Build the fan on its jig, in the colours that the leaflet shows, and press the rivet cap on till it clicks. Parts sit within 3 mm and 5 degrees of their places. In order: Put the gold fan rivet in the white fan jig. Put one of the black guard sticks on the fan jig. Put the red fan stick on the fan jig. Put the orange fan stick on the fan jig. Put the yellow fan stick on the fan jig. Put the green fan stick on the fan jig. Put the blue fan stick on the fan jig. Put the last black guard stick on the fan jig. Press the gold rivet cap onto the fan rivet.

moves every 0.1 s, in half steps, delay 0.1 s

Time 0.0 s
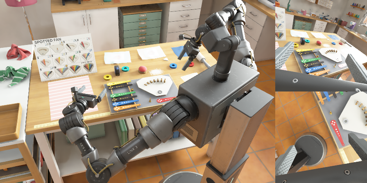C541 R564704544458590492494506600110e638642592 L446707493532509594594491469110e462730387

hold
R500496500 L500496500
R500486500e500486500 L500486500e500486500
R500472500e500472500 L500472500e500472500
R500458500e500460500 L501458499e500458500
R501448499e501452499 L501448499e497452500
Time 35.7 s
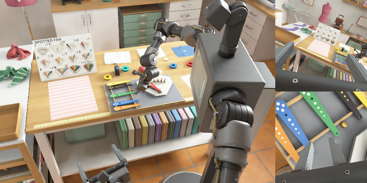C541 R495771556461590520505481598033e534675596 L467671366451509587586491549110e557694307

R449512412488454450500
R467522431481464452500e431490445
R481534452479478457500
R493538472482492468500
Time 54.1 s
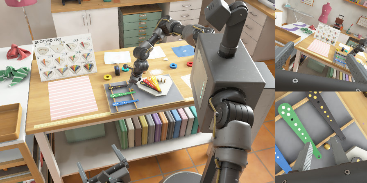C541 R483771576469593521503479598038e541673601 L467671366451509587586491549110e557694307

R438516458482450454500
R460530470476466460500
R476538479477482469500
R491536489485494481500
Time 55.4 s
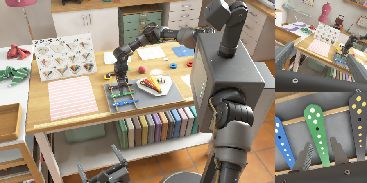C541 R473781569496600499474500597038e524677587 L467671366451509587587491549110e557694307

R504514496
R503520497
R501518499
R500514500
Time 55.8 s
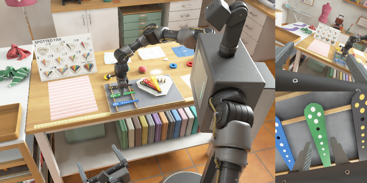C541 R473783569496600499474500597038e523679586 L467671366451509587587491549110e557694307

hold
R500504500
hold
hold
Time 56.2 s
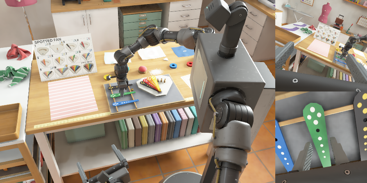C541 R473785569496600499474500597038e523680586 L467671366451509587587491549110e557694307

hold
R501498501500500500462
hold
hold
hold
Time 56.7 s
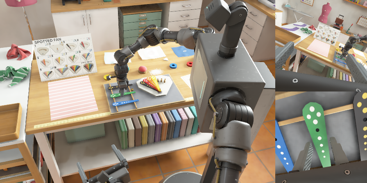C541 R473785569496600499474500597028e523680586 L467671366451509587587491549110e557694307

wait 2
R500498500500502500500
R500486500500508500500e499486504
R500468500500520500500
R506444502500538500500
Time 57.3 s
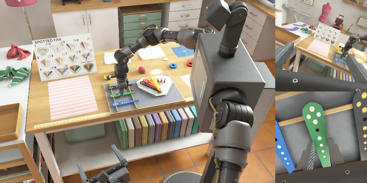C541 R473783569496600499478500597028e523678587 L467671366451509587587491549110e557694307

R517430507500554500500
R548440521500564500500
R577464536499570499500
R601486546499572499500
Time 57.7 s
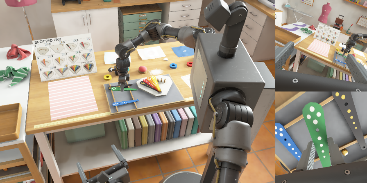C541 R479772571495600501515500599028e532672596 L467671366451509587587491549110e557694307

R608496550499572499500
R612500548499572499500
R612502548500572500500
R612500548500572500500
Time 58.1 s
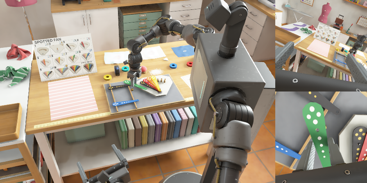C541 R500771581496600502560501580028e551670606 L467671366452509587587491549110e557694307

R611500550499572499500
R608500547499570499500
R602500545500566500500
R589500539500556500500
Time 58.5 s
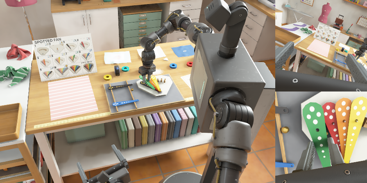C541 R522771590498600504591501542028e569664612 L467671366452509587587491549110e557694307

R577500534499550499500
R561502527499540499500
R548506521500532500500
R526510513500518500500
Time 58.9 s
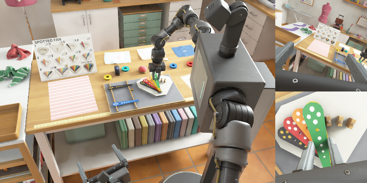C541 R536771597499600504599500511028e578659613 L467671366451509587587491549110e557694307

R513512506
R503510503
hold
R500502500
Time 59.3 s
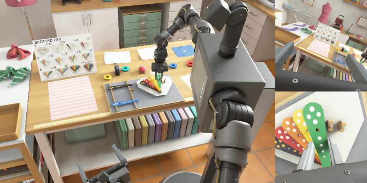C541 R539773598500600504600500506028e578659613 L467671366451509587587491549110e557694307

hold
hold
hold
R501504499
R500506497
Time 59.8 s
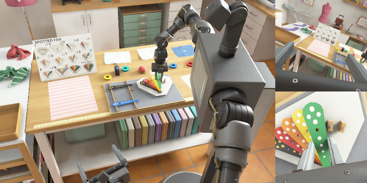C541 R539773598499600504600500506028e578659613 L467671366451509587587491549110e557694307

R501508499
R500506500
R500508500
R500508500
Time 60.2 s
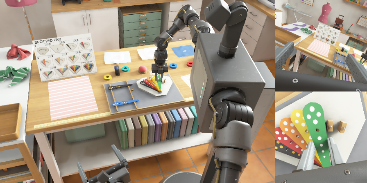C541 R539775598500600504600500506028e578660613 L467671366451509587587491549110e557694307

R500512500
R500514500
R500516500
R500516500
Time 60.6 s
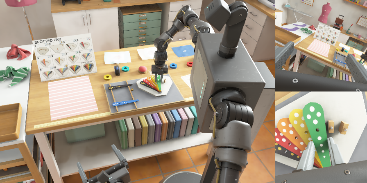C541 R539778598500600504600500506028e576661613 L467671366451509587587491549110e557694307

hold
R500504500
hold
hold
R500500500500502500510
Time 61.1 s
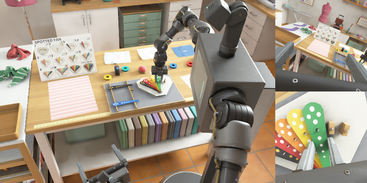C541 R539779598499600504600500506028e576662613 L467671366451509587587491549110e557694307

hold
hold
hold
R500492500500494500500
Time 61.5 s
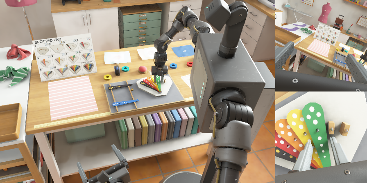C541 R539779598500600504600500505038e576662613 L467671366451509587587491549110e557694307

R499480499500486500500
R490468494506476505500
R475462486515462516500
R457466473524452524500
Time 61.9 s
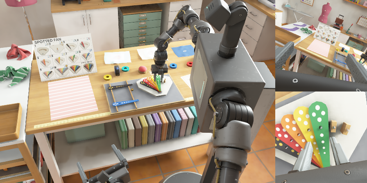C541 R537774597494600508598504521038e578659613 L467671366451509587587491549110e557694307

R439480460530448529500
R423492448534446528500
R416496444538444523500e448544489
R411496437538442518500
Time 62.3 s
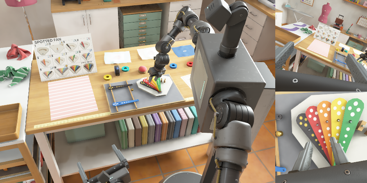C541 R523771588471593523582511556038e573664612 L467671366451509587587491549110e557694307

R407496433539440510500
R411498429535438499500
R407498423531436490500
R409500422523438480500
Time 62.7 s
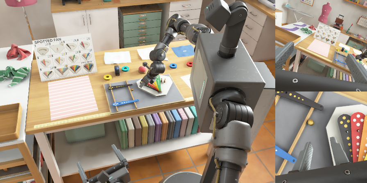C541 R505770574458586529550495586038e557675607 L467671366451509587587491549110e557694307

R413502423515440471500
R420504427508440464500e389504444
R426502429500442460500
R435506435493444456500
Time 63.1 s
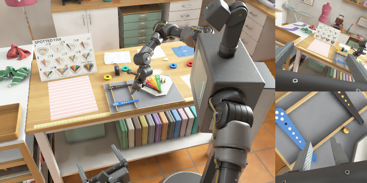C541 R489771559468593519508482598038e535677596 L467671366451509587586491549110e557694307

R444512437486444456500
R459524450482456460500
R474536466480476469500
R488538481486492480500
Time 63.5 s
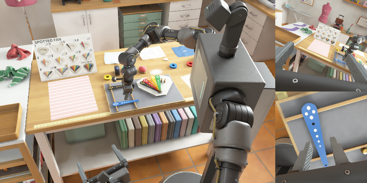C541 R480776549491600502475496597038e523678586 L467671366451509587586491549110e557694307

R497530492492498491500
R501520499
R503512500
hold
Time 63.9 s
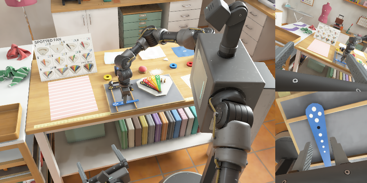C541 R479780548496600499474500597038e521681584 L467671366451509587587491549110e557694307

hold
hold
R499510501
R497518503
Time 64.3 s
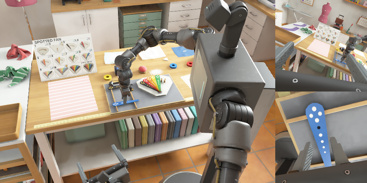C541 R479781548495600499474500597038e521681584 L467671366451509587587491549110e557694307

R500522503
R499518501
R500512500
R500506500
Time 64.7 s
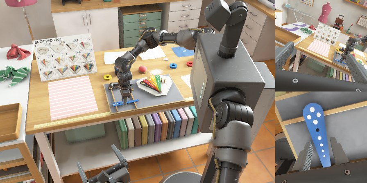C541 R479785548496600499474500597038e521683583 L467671366451509587587491549110e557694307

hold
hold
R500500500
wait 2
R500500500500500500462
hold
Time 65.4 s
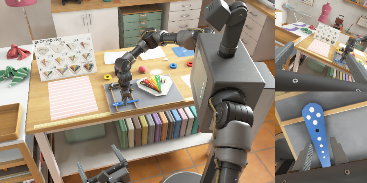C541 R479785548495600499474500597038e521683583 L467671366451509587587491549110e557694307

hold
hold
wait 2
R500490500500506500500
R500476500500516500500
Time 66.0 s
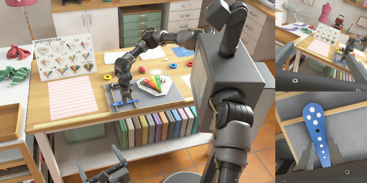C541 R479785548496600499475500597028e521683583 L467671366451509587587491549110e557694307

R504452504500532500500
R513430512500550500500
R536432529500566500500
R565456550500574497500
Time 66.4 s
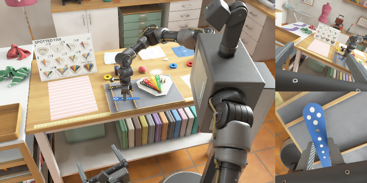C541 R482773550495600500507500600028e525678588 L467671366451509587587491549110e557694307

R589484568500576497500
R603496580500578500500
R604500581500578500500
R605500580500578500500
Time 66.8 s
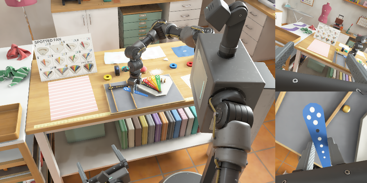C541 R500771565496600503556500583028e542675601 L467671366452509587587491549110e557694307

R605500580499578499500
R602500577500578500500
R604500579500578500500
R602500577500574500500
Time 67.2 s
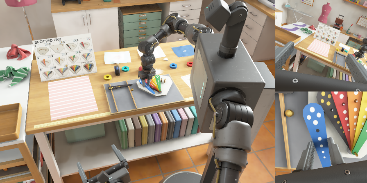C541 R521771580498600504591500542028e562668610 L467671366451509587587491549110e557694307

R595500574499570499500
R585500564499562499500
R570500554500552500500
R558502543500544500500
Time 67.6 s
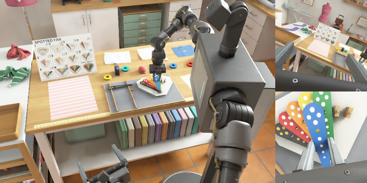C541 R538771593500600504600500500028e577660613 L467671366451509587587491549110e557694307

R542506531500532500500
R524512518500518500500
R509512508
R501508501
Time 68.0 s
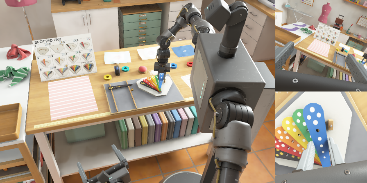C541 R544773598501600504599500484028e581657613 L467671366451509587587491549110e557694307

R500504500
hold
hold
hold
R500504500
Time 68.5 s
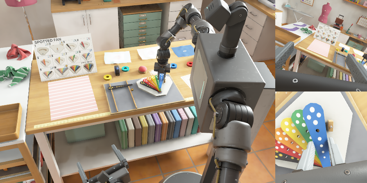C541 R544773598501600504599500484028e581658613 L467671366451509587587491549110e557694307

R500506500
R501508499
R501508499
R501508499
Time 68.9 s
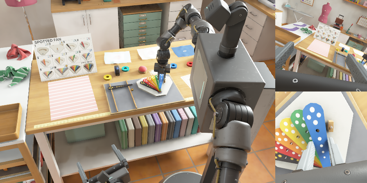C541 R544775598501600504599500484028e580658613 L467671366451509587587491549110e557694307

R500508500
R500510500
R500512500
R500512500
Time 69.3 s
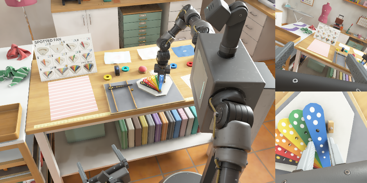C541 R544777598501600504599500484028e579660613 L467671366451509587587491549110e557694307

R500510500
R500506500
hold
hold
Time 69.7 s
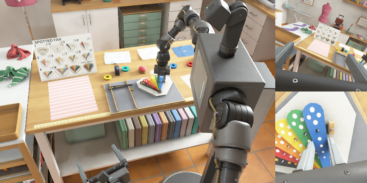C541 R544778598501600504599500484028e579660613 L467671366451509587587491549110e557694307

R500500500500500500510
hold
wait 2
R500498500500498500500
R500486500500490500500
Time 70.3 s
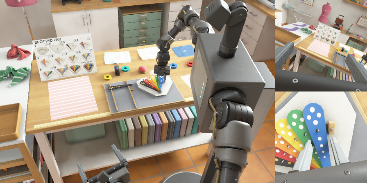C541 R544778598501600504599500484038e579660613 L467671366451509587587491549110e557694307

R494474500501480501500
R477466501512464508500
R455468500522450517500
R429478499531442522500
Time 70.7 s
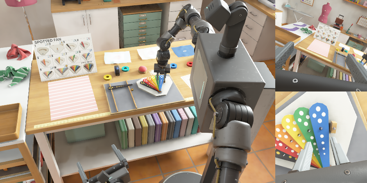C541 R541773598496600509600504502038e580658613 L467671366451509587587491549110e557694307

R412488500537440525500
R401496498541440520500
R396498496542438513500e454536494
R392498495540436506500e447540488
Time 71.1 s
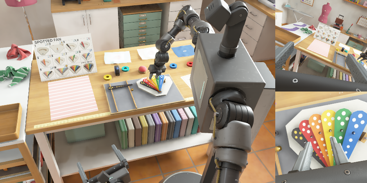C541 R524771598475593527589511544038e574664612 L467671366451509587587491549110e557694307

R389496493538434499500e443536487
R392498490535434491500e435532483
R389498487530432481500e427526480
R390500485520432472500e422524474
